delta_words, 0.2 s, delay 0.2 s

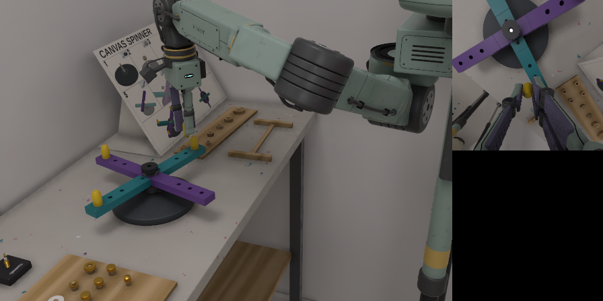R -108 447 1018, 0 100 0, -41 0 91, 16. Camera 595, -2 45 89, 100 5 0

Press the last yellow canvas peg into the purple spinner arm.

R right 18 up 10 near 96 ccw 13 close 7
